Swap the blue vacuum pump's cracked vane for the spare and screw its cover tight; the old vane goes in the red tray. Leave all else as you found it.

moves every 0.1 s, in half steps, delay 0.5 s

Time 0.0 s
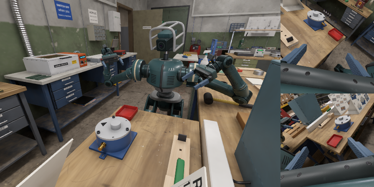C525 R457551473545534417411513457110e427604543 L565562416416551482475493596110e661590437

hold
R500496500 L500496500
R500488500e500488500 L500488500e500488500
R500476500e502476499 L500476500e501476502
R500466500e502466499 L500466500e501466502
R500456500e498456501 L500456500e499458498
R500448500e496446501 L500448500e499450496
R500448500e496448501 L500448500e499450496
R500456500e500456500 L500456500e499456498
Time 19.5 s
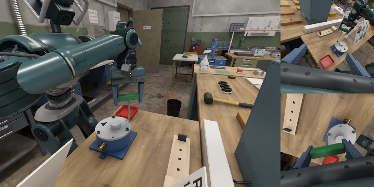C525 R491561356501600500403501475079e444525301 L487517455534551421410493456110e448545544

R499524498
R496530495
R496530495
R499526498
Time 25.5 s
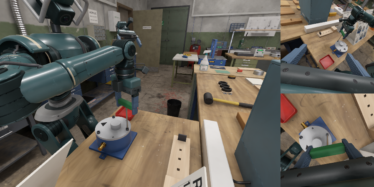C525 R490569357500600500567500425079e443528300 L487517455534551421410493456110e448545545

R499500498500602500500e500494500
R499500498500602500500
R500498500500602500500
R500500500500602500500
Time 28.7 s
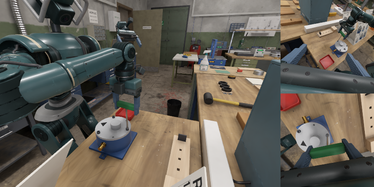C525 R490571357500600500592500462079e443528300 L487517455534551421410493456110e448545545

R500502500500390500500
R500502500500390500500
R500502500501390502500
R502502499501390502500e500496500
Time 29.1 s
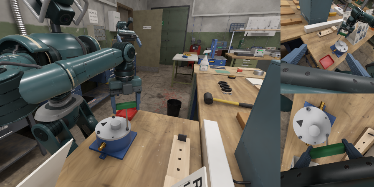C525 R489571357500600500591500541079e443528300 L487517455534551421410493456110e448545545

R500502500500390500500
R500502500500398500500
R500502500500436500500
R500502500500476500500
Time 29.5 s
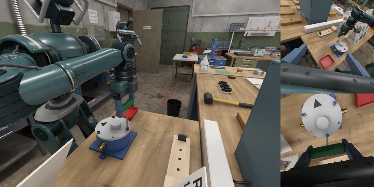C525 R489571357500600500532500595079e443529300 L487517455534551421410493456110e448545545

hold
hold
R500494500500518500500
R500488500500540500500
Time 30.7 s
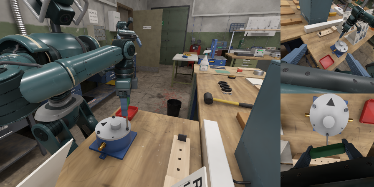C525 R489569357500600500511500599079e443528300 L487517455534551421410493456110e448545545

R500500500499602498500
R500500500502602499500
R502500499502602499500
R502500499500604500500
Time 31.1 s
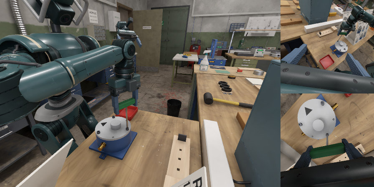C525 R489569358500600500577500564079e443528300 L487517455534551421410493456110e448545545

R500500500500604500500e499494498
R500500500500602500500
R500498500499602498500
R500498500499602498500
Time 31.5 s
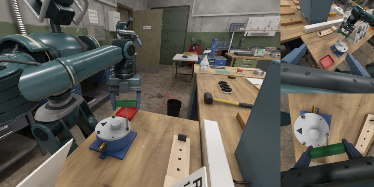C525 R490569358500600500600500492079e443527300 L487517455534551421410493456110e448545545

R500500500502602499500
R502500499502602499500
R502500499500602500500e502492499
R500500500500602500500
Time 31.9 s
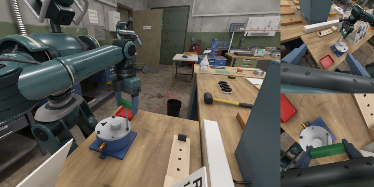C525 R490569357500600500566500425079e443527300 L487517455534551421410493456110e448545545

R500500500500604500500
R499500498500604500500
R499500498500602500500
R498500501500602500500
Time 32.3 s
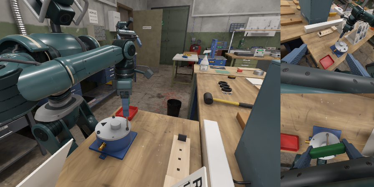C525 R490569357500600500495500400079e443527300 L487517455534551421410493456110e448545545

R498500501500602500500
R498500501499598498500e497492499
R500508500499576498500
R500514500500550500500
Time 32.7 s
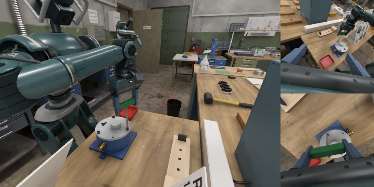C525 R490569357500600500427500432079e443526300 L487517455534551421410493456110e448545545

R499512498501526502500
hold
hold
R500502500500454500500
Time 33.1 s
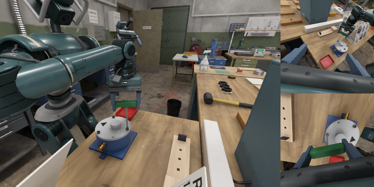C525 R490569357500600500400500498079e443526300 L487517455534551421410493456110e448545545

R500502500500408500500
R500502500500390500500
R500502500500388500500
R503502501500388500500
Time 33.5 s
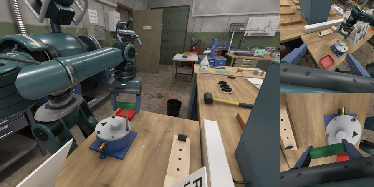C525 R490571357500600500401500515080e443526300 L487517455534551421410493456110e448545545

R503502501498388501500e503498501
R501502502500390500500
R500502500500390500500
R501502502500388500500
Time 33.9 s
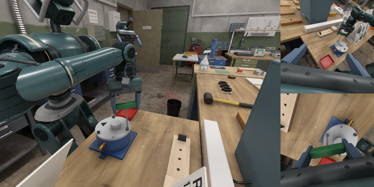C525 R490571357500600500412500453079e442527300 L487517455534551421410493456110e448545545

R501502502500388500500
R501502502500388500500
R500502500500388500500e500494500
R500502500500388500500
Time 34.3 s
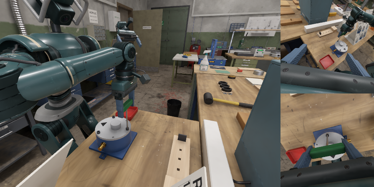C525 R490571357500600500473500404079e443527300 L487517455534551421410493456110e448545545

R500502500500388500500
R500502500500388500500
R500502500500388500500
R500502500500390500500
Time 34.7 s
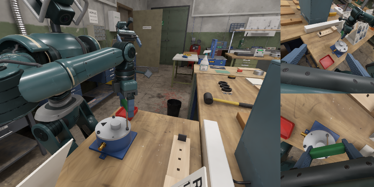C525 R490571357500600500552500415079e443527300 L487517455534551421410493456110e448545545

R500502500500390500500
R500502500498388501500
R500502500498388501500
R500502500500390500500e501496502
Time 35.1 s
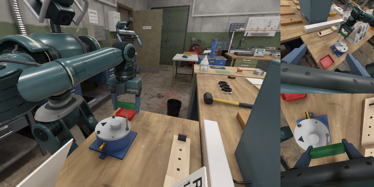C525 R490570357500600500598500481079e443527300 L487517455534551421410493456110e448545545

R500502500501390502500
R500502500500388500500
R500502500500390500500
R502502499500390500500
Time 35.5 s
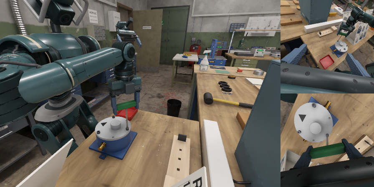C525 R489570357500600500581500559079e443528300 L487517455534551421410493456110e448545545

R502502499501398502500
R500502500500436500500
R500502500500476500500
hold
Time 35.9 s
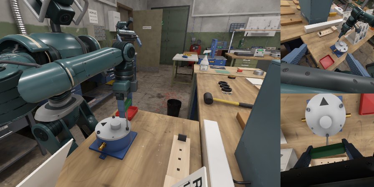C525 R489570357500600500512500599079e443528300 L487517455534551421410493456110e448545545

hold
R500494500500518500500
R500488500500538500500
R501488502500570500500e503488501
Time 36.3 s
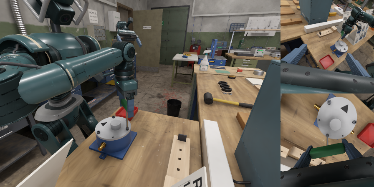C525 R489570357500600500454500589079e443528300 L487517455534551421410493456110e448545545

R501492502500596500500e503488501
R500496500499606498500e500494500
R500498500499604498500
R500500500502602499500
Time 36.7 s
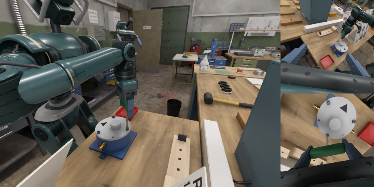C525 R489570357500600500462500592079e443528300 L487517455534551421410493456110e448545545

R501500502502602499500
R500500500500602500500
R500500500500602500500e500494500
R501500502500604500500
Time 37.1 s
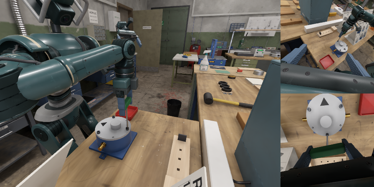C525 R489568357500600500530500595079e443527300 L487517455534551421410493456110e448545545

R501500502499604498500
R500500500501602497500
R500500500502602499500
R500500500502602499500e502496499
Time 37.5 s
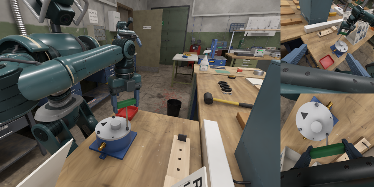C525 R490568357500600500588500548079e443527300 L487517455534551421410492456110e448545545

R502500499500602500500
R502498499500602500500
R500500500500602500500
R500500500500604500500e497496499
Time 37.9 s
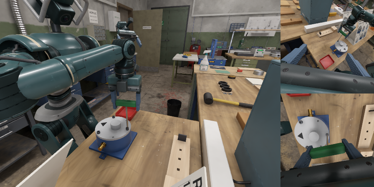C525 R490568357501600500596499473079e443526300 L487517455534551421410493456110e448545545

R500500500500602500500
R499498498500602500500
R499500498499602498500
R499500498499604498500e497492499
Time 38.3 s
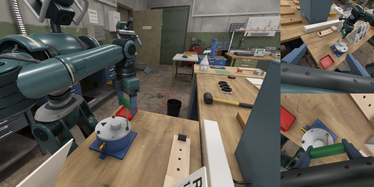C525 R490568357500600500551500414079e443526300 L487517455534551421410493456110e448545545

R500500500500604500500
R500498500502602499500
R500500500502602499500
R500500500500602500500
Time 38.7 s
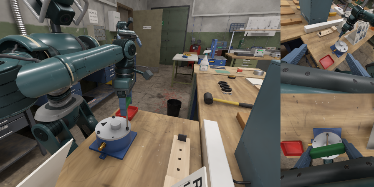C525 R490568357500600500467500405079e443525300 L487517455534551421410493456110e448545545

R498502501500598500500
R498508501500576500500
R499514498500550500500
R499512498500526500500
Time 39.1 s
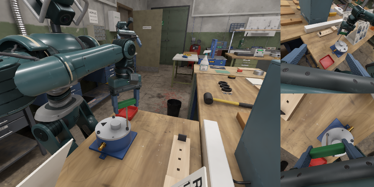C525 R490568357500600500415501447079e443524300 L487517455534551421410493456110e448545545

hold
hold
R500502500500454500500e501494502
R502502499500408500500
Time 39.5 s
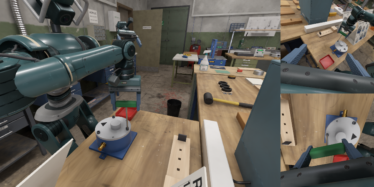C525 R490569357500600500400500507080e443525300 L487517455534551421410493456110e448545545

R502502499500390500500
R503502501500390500500
R501502502498390501500
R501502502500390500500
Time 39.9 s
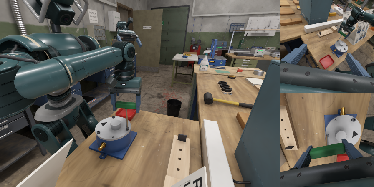C525 R490570357500600500400500502079e442525300 L487517455534551421410492456110e448545545

R500502500500388500500
R501502502500388500500e502498499
R501502502500390500500
R501502502500390500500
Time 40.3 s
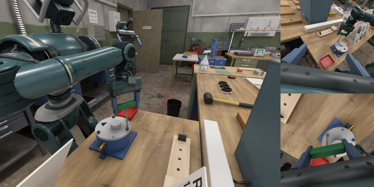C525 R490570357500600500423500436079e442525300 L487517455534551421410493456110e448545545

R501502502500390500500
R501502502500390500500
R501502502500390500500
R500502500500390500500e500498500
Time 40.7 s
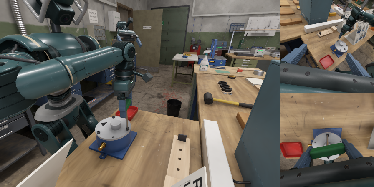C525 R490570357500600500495500400079e443526300 L487517455534551421410493456110e448545545

R500502500500390500500
R500502500500390500500
R500502500500388500500
R500502500500388500500
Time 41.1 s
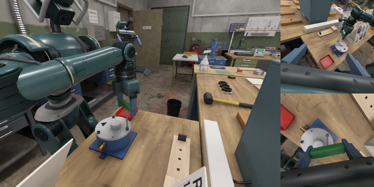C525 R490570357500600500576500435079e443527300 L487517455534551421410493456110e448545545

R500502500500390500500
R500502500498390501500e499496498
R500502500498390501500
R500502500501390502500
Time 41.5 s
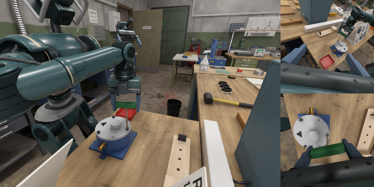C525 R489570357500600500600500501079e443526300 L487517455534551421410493456110e448545545

R500502500501390502500
R500502500500390500500
R500502500500392500500
R502502499500398500500
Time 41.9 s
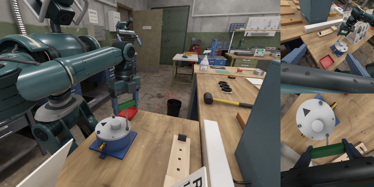C525 R489570357500600500567500574079e443527300 L487517455534551421410493456110e448545545

R502502499500436500500
R500502500500476500500
hold
hold
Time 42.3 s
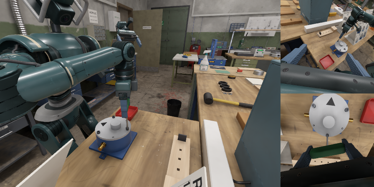C525 R489570357500600500491500600079e443527300 L487517455534551421410493456110e448545545

R500494500500518500500e499490498
R500488500500540500500
R501488502500570500500
R501494502500596500500
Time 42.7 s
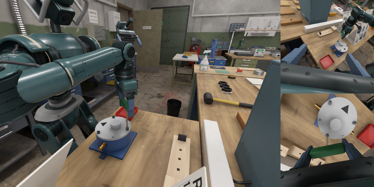C525 R489570357500600500454500589079e443528300 L487517455534551421410493456110e448545545

R500496500500604500500
R500498500502604499500
R501500502502604499500
R501500502500602500500e498490501
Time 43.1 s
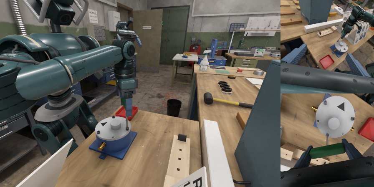C525 R489569357500600500473500596079e443526300 L487517455534551421410493456110e448545545

R500500500499602498500
R500500500499602498500
R500500500500602500500
R503498501502602499500
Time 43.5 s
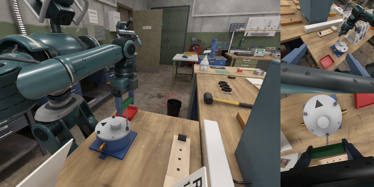C525 R489568357500600500548500588079e443526300 L487517455534551421410493456110e448545545

R501498502502604499500
R500500500500604500500
R499500498500602500500e497492499
R500500500500602500500
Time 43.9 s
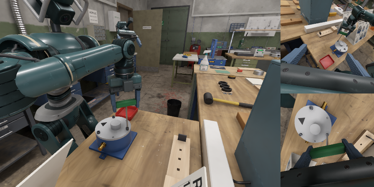C525 R489568357500600500595500530079e443525300 L487517455534551421410493456110e448545545

R500498500499602498500
R502500499500602500500
R502500499500602500500
R500500500500602500500
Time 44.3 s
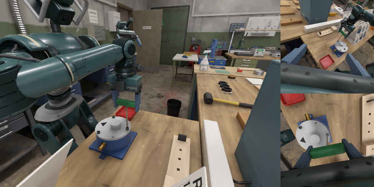C525 R490568358500600500589500455079e443525300 L487517455534551421410493456110e448545545

R500500500499604498500
R499500498499604498500e497490499
R499500498502602499500
R500498500502602499500
